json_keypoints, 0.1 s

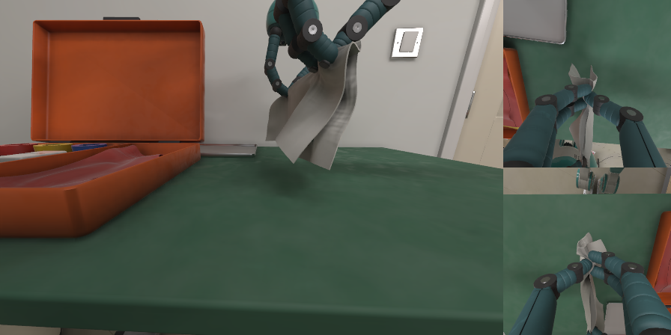R 372 -18 1046, 0 0 -100, -21 98 0, 0, tips 0 -1 143, 12 9 146, -12 11 144. L 543 21 1046, 0 1 -100, 21 -98 -1, 0, tips 0 5 143, 12 -2 144, -12 -6 145. Base. Head 12 14. Camera 189 19 981, 95 19 -25, 20 -98 0
{"right": {"points": [372.0, -17.5, 1166.0, 374.3, -27.6, 1046.0, 370.2, -8.0, 1046.0], "thumb": [0.0, -1.5, 142.5], "index": [11.5, 9.1, 146.2], "middle": [-11.5, 11.0, 143.6]}, "left": {"points": [542.3, 19.2, 1165.9, 544.7, 10.9, 1045.8, 540.4, 30.4, 1046.1], "thumb": [0.0, 4.6, 143.0], "index": [11.5, -1.9, 144.1], "middle": [-11.5, -6.4, 145.2]}, "base": [0.0, 0.0, 0.000], "head": [0.202, 0.248]}

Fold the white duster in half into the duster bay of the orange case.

{"right": {"points": [372.9, -18.2, 1165.7, 375.1, -28.2, 1045.7, 370.9, -8.6, 1045.7], "thumb": [0.0, 16.4, 130.6], "index": [11.5, -11.2, 136.0], "middle": [-11.5, 0.1, 138.4]}, "left": {"points": [543.1, 18.5, 1165.5, 545.3, 10.2, 1045.4, 541.1, 29.7, 1045.7], "thumb": [0.0, -14.1, 131.5], "index": [11.5, 10.6, 136.9], "middle": [-11.5, 10.0, 137.1]}, "base": [-10.3, 24.7, -0.001]}
